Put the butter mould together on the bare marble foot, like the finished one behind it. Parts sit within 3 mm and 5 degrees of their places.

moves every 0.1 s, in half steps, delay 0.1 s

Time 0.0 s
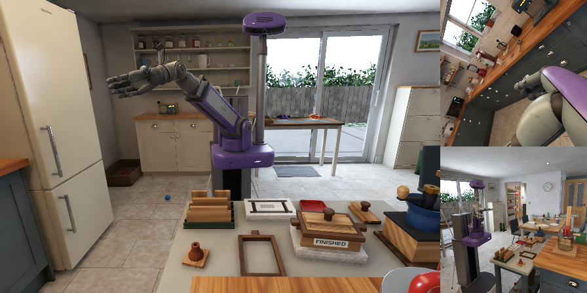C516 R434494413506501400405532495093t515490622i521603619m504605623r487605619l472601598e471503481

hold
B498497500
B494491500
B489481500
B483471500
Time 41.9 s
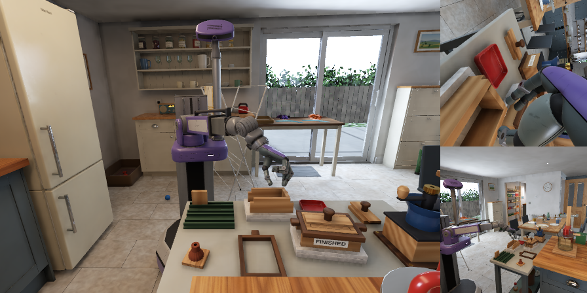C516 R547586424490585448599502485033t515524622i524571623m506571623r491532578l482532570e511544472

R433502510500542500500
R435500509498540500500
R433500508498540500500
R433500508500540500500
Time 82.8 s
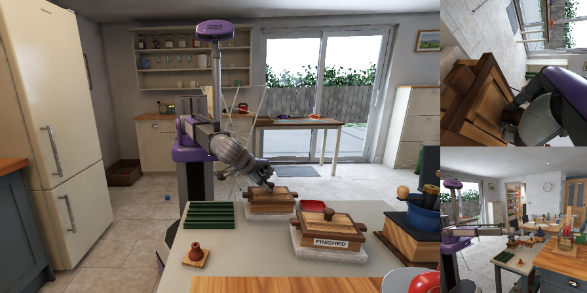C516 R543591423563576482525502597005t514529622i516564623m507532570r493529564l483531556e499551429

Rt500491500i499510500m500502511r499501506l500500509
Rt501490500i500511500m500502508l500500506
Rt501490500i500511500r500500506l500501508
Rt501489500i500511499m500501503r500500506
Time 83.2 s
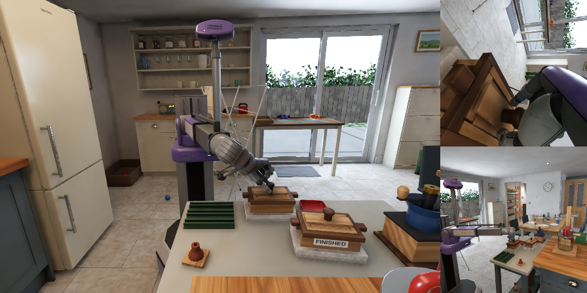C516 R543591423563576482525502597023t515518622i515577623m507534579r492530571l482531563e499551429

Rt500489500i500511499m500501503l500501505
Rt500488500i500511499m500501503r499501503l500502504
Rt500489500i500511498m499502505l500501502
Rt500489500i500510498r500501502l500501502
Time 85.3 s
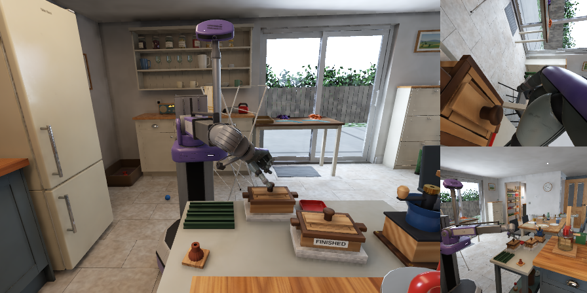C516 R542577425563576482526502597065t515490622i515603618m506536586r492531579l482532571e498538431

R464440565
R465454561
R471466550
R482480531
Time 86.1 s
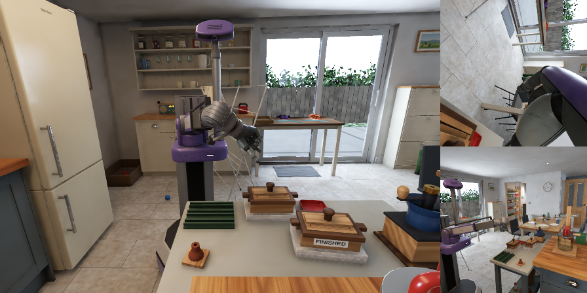C516 R535565438563576482526502597065t515490622i515603618m506536586r492531579l482532571e492529444

hold
hold
hold
hold
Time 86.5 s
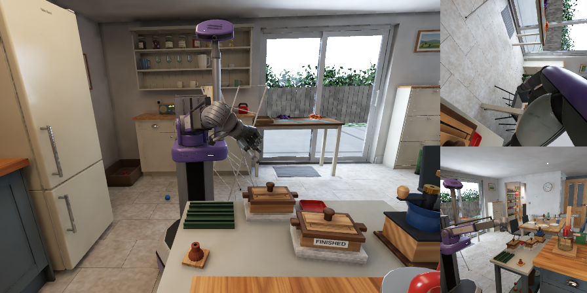C516 R535565438563576482525502597065t515490622i515603618m506536586r492531579l482532571e492529443

hold
hold
hold
hold
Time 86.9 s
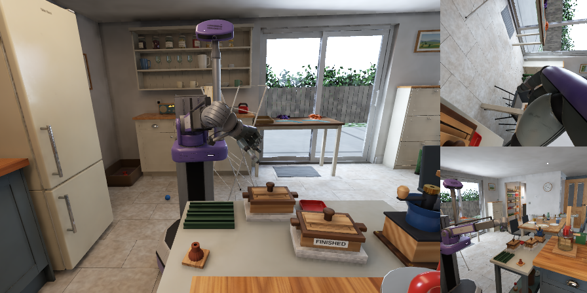C516 R535565438563576482525502597065t515490622i515603618m506536586r492531579l482532571e492529443

done
